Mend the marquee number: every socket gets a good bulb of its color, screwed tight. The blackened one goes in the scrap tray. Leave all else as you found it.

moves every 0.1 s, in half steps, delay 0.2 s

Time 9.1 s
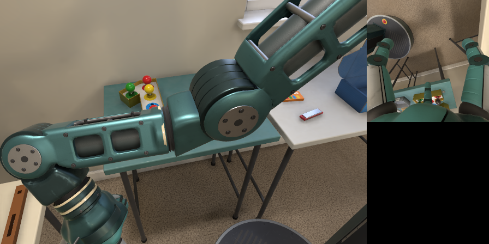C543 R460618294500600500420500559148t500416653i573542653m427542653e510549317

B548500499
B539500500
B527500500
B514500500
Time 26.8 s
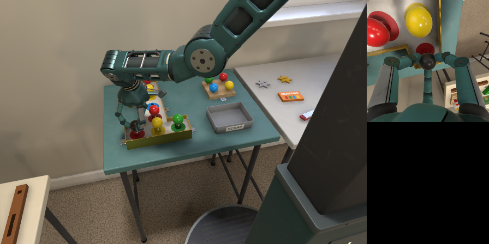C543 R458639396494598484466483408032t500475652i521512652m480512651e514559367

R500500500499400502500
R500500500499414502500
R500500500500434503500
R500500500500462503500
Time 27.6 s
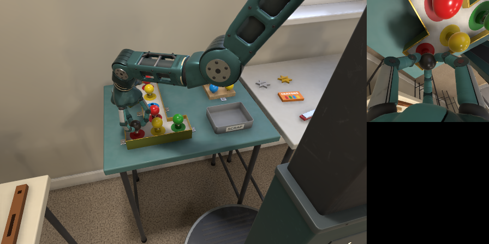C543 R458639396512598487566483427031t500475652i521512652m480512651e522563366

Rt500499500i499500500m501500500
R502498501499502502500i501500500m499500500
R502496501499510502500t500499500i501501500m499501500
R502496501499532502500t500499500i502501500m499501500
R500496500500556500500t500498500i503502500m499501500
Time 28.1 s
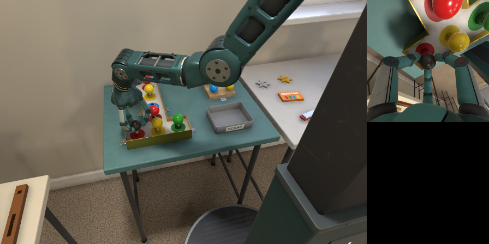C543 R458639396512598487565482426036t500472652i522513652m478513652e522563366

R500498500500580500500t500499499i502501500m499500499
R500498500500596500500
R500498500500604500500i501501500m499501500
R500496500502604501500
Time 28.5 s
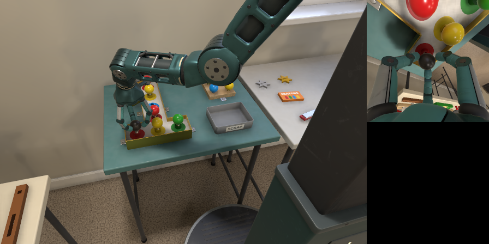C543 R459638396505598483524482405040t500471652i524514652m476514652e519562366

R501498498502604501500t500500501
R501500498500604500500i501501500m499501501
R501500498500604500500
R500500500500606500500t500499500
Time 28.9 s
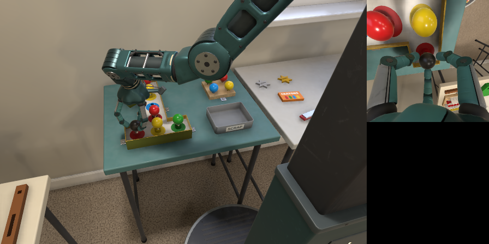C543 R459638396491598485450483415041t500470652i525514652m475514652e513558368

R500500500500606500500
R500498500498604499500m499500500
R500500497498604499500
R500500497500604500500
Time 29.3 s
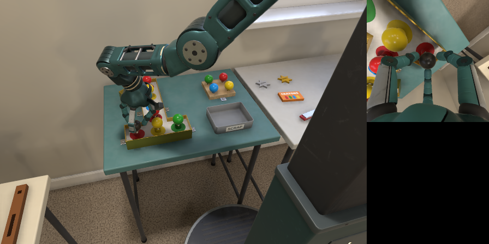C543 R459638396483598496404483476043t500470652i526515652m474515653e508554371

R500500500500604500500
R500500500500604500500
R498500499500604500500
R498500499500604500500
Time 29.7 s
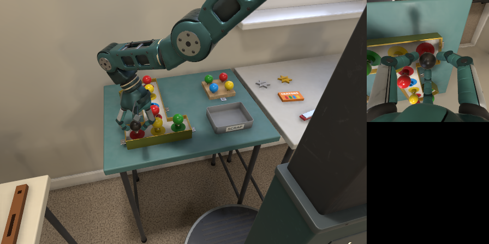C543 R458638396485599509416483551044t500469652i526515652m474515653e507552374

R498500499500604500500
R499500502502604501500
R500500500502606501500
R500500500499604502500
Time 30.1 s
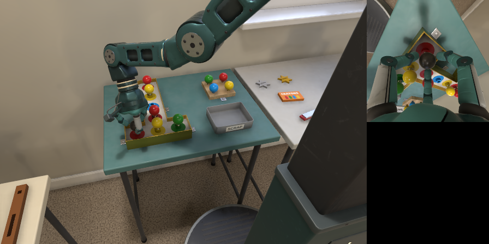C543 R458638396496598517476482596044t500469652i526515652m474515653e512555374

R499502502499604502500
R499502502500606500500
R499502502500604500500
R499504502502600501500
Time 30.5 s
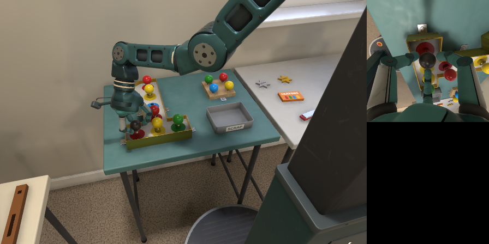C543 R458638396509598515551482584044t500469652i526515652m474515653e518560372

R500504500502586501500
R500502500500568500500
R500502500500538500500
hold
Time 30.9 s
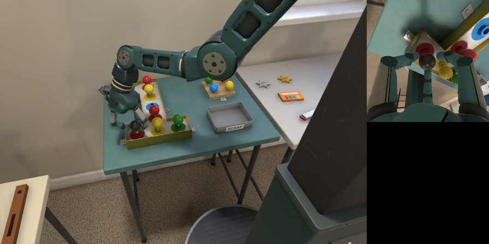C543 R458639396516598507591482537044t500469652i526515652m474515653e522562369

hold
R500500500500500500500
hold
Rt500503500i498499500m503498500
R501498498t500505500i496498500m505497500
R503498500500498500500t500505500
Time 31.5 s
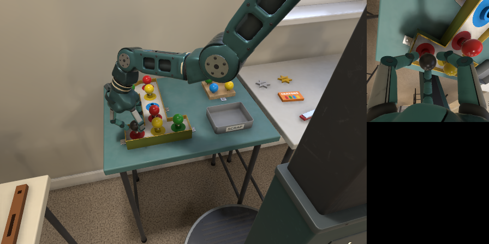C543 R458639396517598504596482521044t500470652i526515652m474515653e522563369

R503500500500496500500t500505500i496498500m505497500
R502502501500496500500t500500499i496498500m505497500
R500502500500492500500t500505498i496497498m505497498
R501500498500484500500t500513495i486492493m515491492
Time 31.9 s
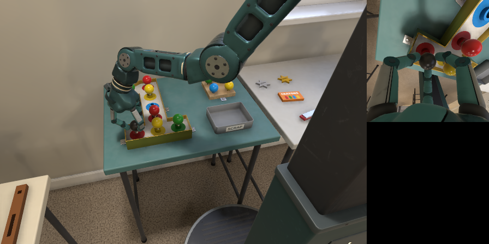C543 R458639396517598504596483523036t500473653i523513652m478513653e523563369

R501500498500466500500t500521491i477487486m524486485
R501500498500444500500t500523490i474485485m526485484
R503500500500422500500
R503500500500406500500
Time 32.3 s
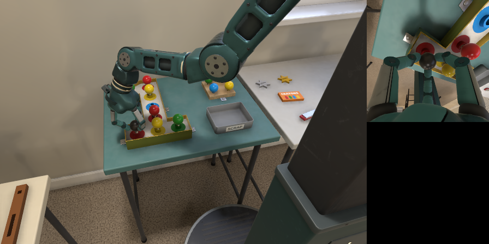C543 R458639396516598508590482541032t500474652i521512651m480511652e522562370

R503500500498398499500
R503500500498396499500
R503500500498396499500
R503500500500396500500
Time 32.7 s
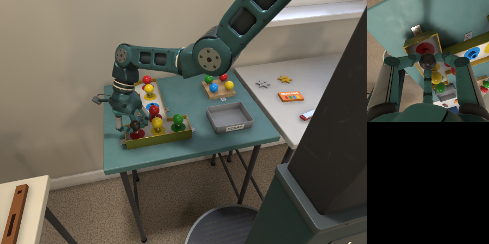C543 R458639396509598516550482585031t500475652i521512651m480511652e518559372

R503500500500396500500
R503500500498398499500
R502500501498396499500
R502500501500396500500
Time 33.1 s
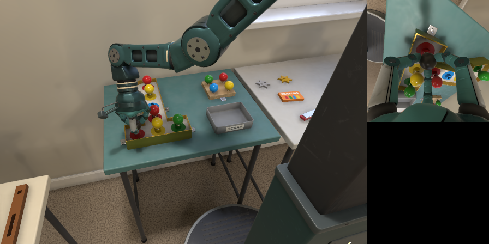C543 R458639396494598517466482592031t500475652i521512651m480511652e510554375

R502500501500396500500
R502500501501398498500
R502500501501398498500
R502500501500396500500
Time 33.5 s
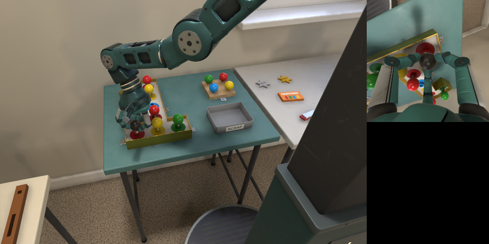C543 R459639396484598509416482551031t500475652i521512651m480511652e508552374

R502500501500396500500
R500500500501396498500
R500500500501396498500
R500500500500396500500
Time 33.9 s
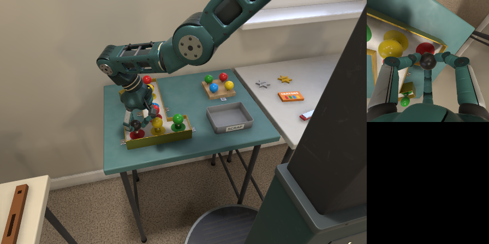C543 R458639396483598494407482468031t500475652i521512651m480512652e509554370

R500500500500396500500
R500500500500396500500
R500500500500396500500
R500500500500396503500
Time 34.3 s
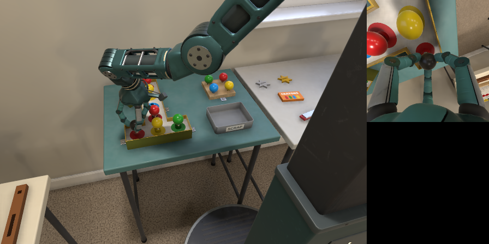C543 R458638396493598484456483412031t500475652i521512651m480512652e514559367

R501500498500396503500
R501500498499398502500
R500500500500414500500
R500500500500434503500i476485486
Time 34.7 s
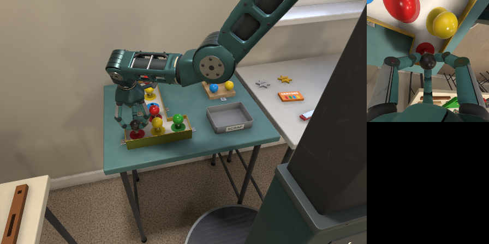C543 R458638396504598483522483404031t500475652i521512651m480512652e519562366

R502500501500462503500
R502500501499486502500
hold
hold
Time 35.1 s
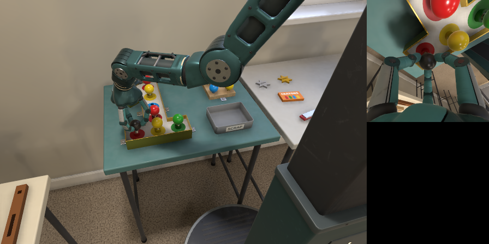C543 R458638396512599488565483426031t500475652i521512651m480512652e522563366

Rt500517492i482488490m519488489
R502498501t500506498i493496497m507496497
Rt500499500i501500500m499500500
R502498501499510502500t500499500
R502496501499532502500t500499500i502501500m499500500
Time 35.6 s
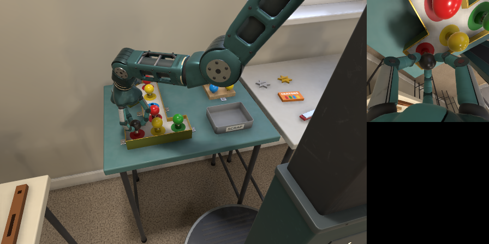C543 R458638396512598487566482427034t500473653i521512652m478512652e522563366

R503496500500556500500t500498500i502501500m499500500
R500496500500580500500t500498499i503502500m499501499
R500496500500596500500t500498499i502501500
R500498500502604501500t500499500
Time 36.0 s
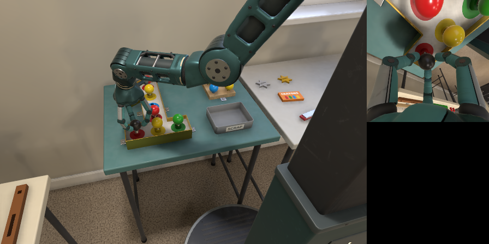C543 R459638396508598484541482411039t500471653i523513652m476514653e522563366

R500498500502604501500m498501500
R501498498500604500500i501501500
R501498498500606500500m498501501
R501500498500604500500i501501501
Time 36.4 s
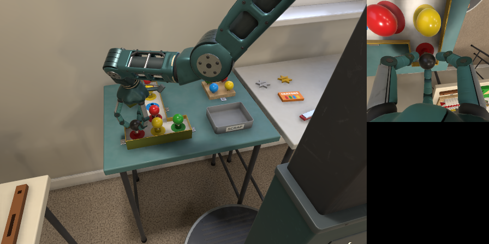C543 R459637396492598484458483411042t500470652i525514652m475514652e515559367

R500500500500604500500
R498500499500604500500
R501500498500606500500
R501500498500604500500
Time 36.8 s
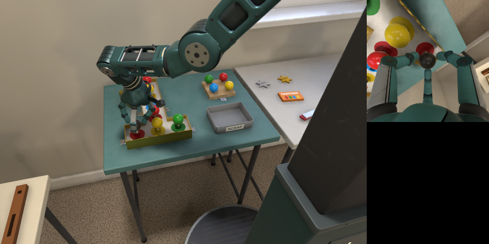C543 R458637396483598495407483467044t500470652i526515653m474515653e510555370

R498500499500604500500
R500500500499604502500
R500498500499604502500
R500500497498604499500
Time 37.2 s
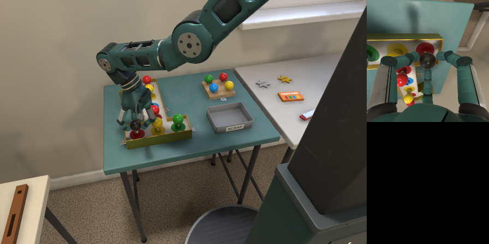C543 R458637396484598507407482534044t500470652i526515653m474515653e508553373

R498500499500604500500
R497500500500606500500
R500500500499606502500
R499500502499604502500
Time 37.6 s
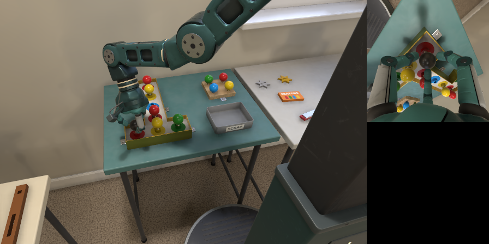C543 R458637395495598517467482593044t500470652i526515653m474515653e511555374

R500502500500604500500
R499502502500604500500
R500502500500604500500
R499502502500604500500
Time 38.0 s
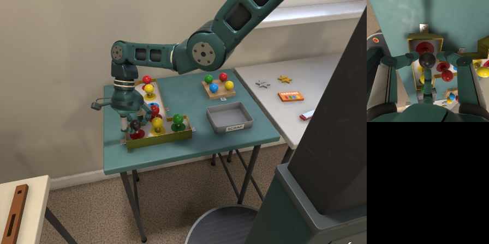C543 R458637396508598516543482589044t500470652i526515653m474515653e517559373

R499504502502602501500
R500504500502586501500
R500502500500566500500
R500500500500538500500
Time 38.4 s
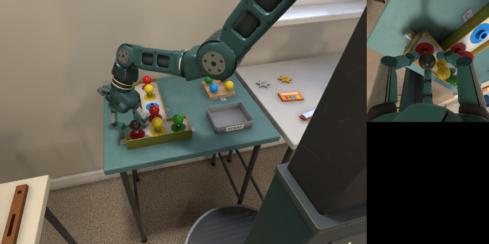C543 R458638396516598507591482537044t500470652i526515653m474515653e522562369

hold
hold
R500500500
Rt500503500i497498500m503498500
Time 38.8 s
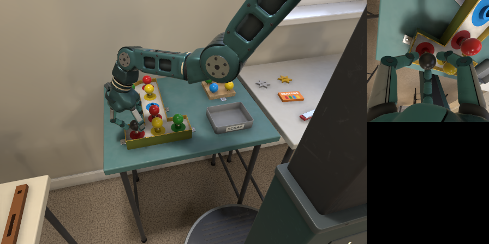C543 R458638396517598504596482521044t500470652i526515653m474515653e523563369

Rt500505500i495497500m505497500
Rt500505500
R500500500500498500500t500501500i495497500m505497500
R500502500500494500500t500501499i498499499m501499499
R500502500500490500500t500509497i489493495m511494495
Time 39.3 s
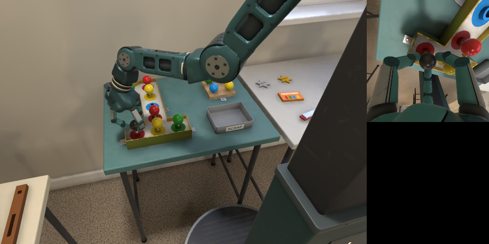C543 R458638396517598504596482522036t500473653i523513653m478513653e523563369

R500500500500484500500t500518493i479488489m520488489
R500500500500466500500t500523490i473484483m527484484
R501500498500446500500m526485485
R501500498500422500500i474485484
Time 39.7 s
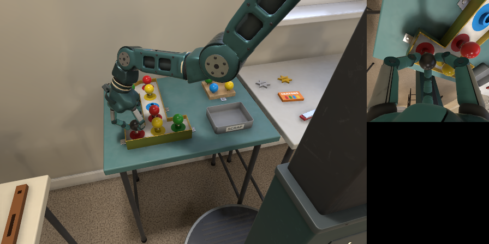C543 R458638396517598507592482536032t500475652i521512652m479512652e522562369

R501500498500404500500
R503500500498398499500
R503500500498396499500
R503500500498396499500
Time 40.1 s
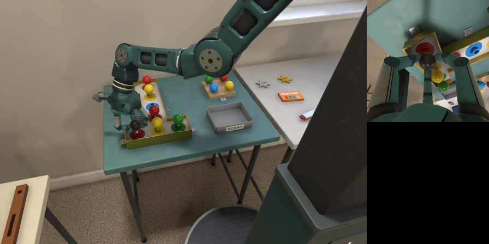C543 R458638396510598515558482580032t500475652i521512652m480512652e519561371

R503500500500396500500
R503500500500396500500
R503500500498398499500
R502500501498398499500
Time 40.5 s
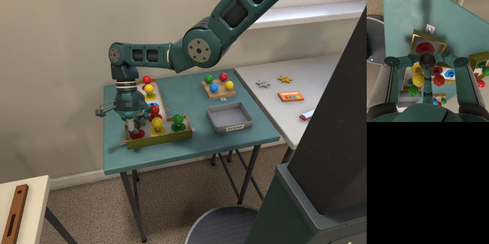C543 R458638396495598518475482595032t500475652i521512652m480512652e512555374

R502500501500396500500
R502500501500396500500
R502500501501396498500
R502500501501396498500
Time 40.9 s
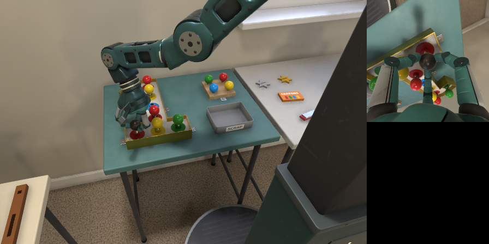C543 R458638396485598511421482559032t500475652i521512652m480512652e508553374

R502500501500396500500
R502500501500396500500
R500500503501398498500
R500500503501396498500
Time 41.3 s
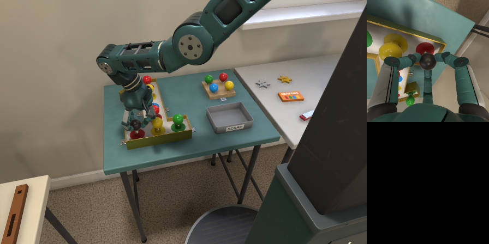C543 R458638396482598496404482477032t500475652i521512652m480512652e509554371

R499500502500396500500
R499500502500396500500
R500500500502396501500
R500500500502396501500
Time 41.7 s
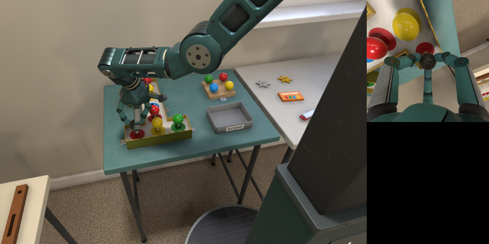C543 R458638396491598485448482416032t500475652i521512652m480512652e513558368

R500500500500396500500
R500500500500396500500i475484484m525485485
R500498500499400502500i475484484m525485485
R500496500500414503500t500522489i475484484m525485485
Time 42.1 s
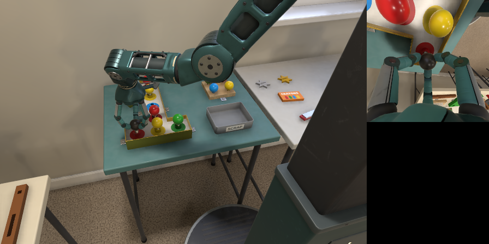C543 R458638396505598483522482404032t500475652i521512652m480512652e519562366

R500494500500434503500i475484484m524485485
R500494500499462502500i475484484m524485485
R499494502499486502500i475484485m525485486
Rt500519491i478485487m522487488
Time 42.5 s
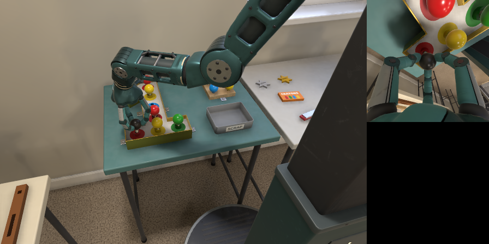C543 R459637396512598487565482426031t500475652i521512652m480512652e523563366

Rt500515493i482488490m517489491
Ri482488491m517489491
Ri482488491m517489491
R498498499i482488491m517489491
R500490500i482488490m517489491
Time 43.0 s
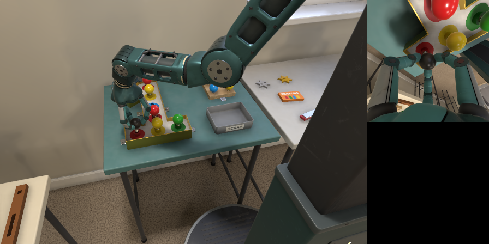C543 R458637396512598487566483427032t500474652i521512652m480512652e523564366

R500478500i482487490m517489491
R501462498i482487490m517489491
R504450501500502500500i482487490m517489491
R518450506500506500500i482487490m517489491
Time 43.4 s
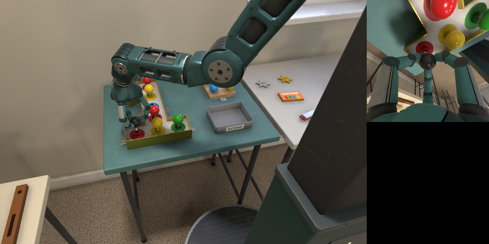C543 R458633396511599487566483427032t500475652i521512652m480512652e524564365

R536456511500512500500t500517493i481487489m518488490
R562466517498520499500i480486488m520487489
R581478524498528499500t500520491i477484486m522486487
R595490526500532500500t500522490i475483484m524485485
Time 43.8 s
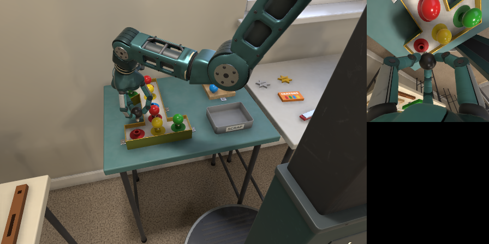C543 R462624397510599487562483424032t500475652i521512652m480512652e528566364

R601496528501534498500i475483484m524485485
R604500530500536497500i475483484m524485485
R604502530500536497500i475483484m524485485
R604502530501534498500i475483484m524485485
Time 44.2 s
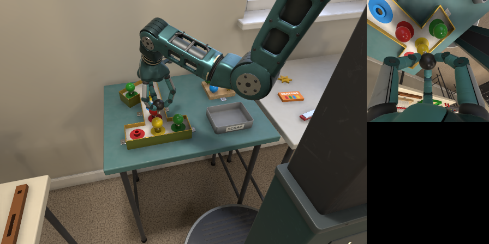C543 R485621403506599484540483410032t500475652i521512652m480512652e544571360

R602500529500534500500i475483484m524485485
R602500529500534500500i475483484m524485485
R602500529501534498500i475483484m524485485
R603500527500536497500i475483484m524485485
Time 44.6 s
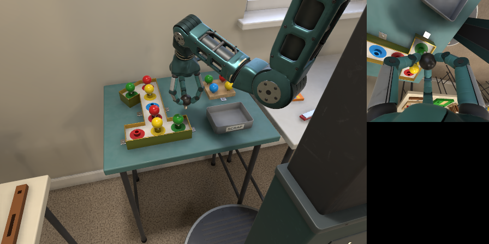C543 R507621410502598483515482403031t500475652i521512652m480512652e554572355

R602502529500534497500i475483484m524485485
R595506528501532498500i475483484m524484485
R586510524501528498500i475483484m524484485
R569518520501524498500i475483484m524484485
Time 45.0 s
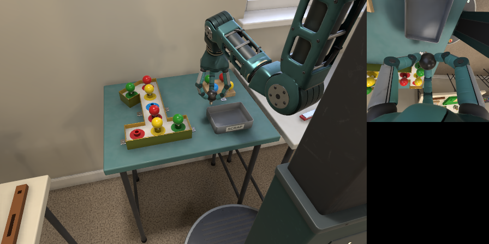C543 R527621415498598482492482402031t500475652i521512652m480512652e558572351

R551526514500518497500i475483484m524484485
R529534508i475483484m524484485
R511538505501502498500i475483484m524484485
R503530502i475483484m524484485
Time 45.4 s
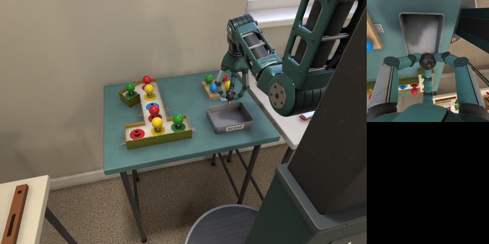C543 R543626420495598483473482406031t500475652i521512652m480512652e558572349

R500518500i475482484m524484485
R500510500i475482484m524484485
R500506500i476482484m524484485
Ri476482484m524484485
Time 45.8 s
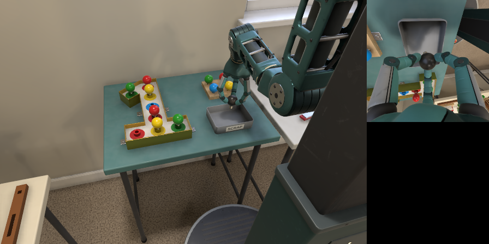C543 R544631420495598483472483405031t500475652i521512652m480512652e558572349

Ri476482484m524484485
Ri476482484m524484485
Ri476482484m524484485
Ri476482484m524484485
Ri476482484m524484485
R500502500i476482484m524484485
R500508500i476482484m524484485
R500516500i476482484m524484485
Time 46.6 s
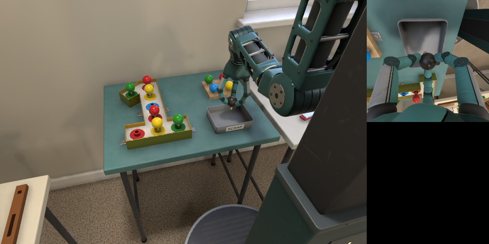C543 R544632420495599483472483405031t500475652i521512652m480512652e558572349

R500530500i476482484m524484485
R500540500i476482484m524484485
R500542500i476482484m524484485
R500542500i476482484m524484485
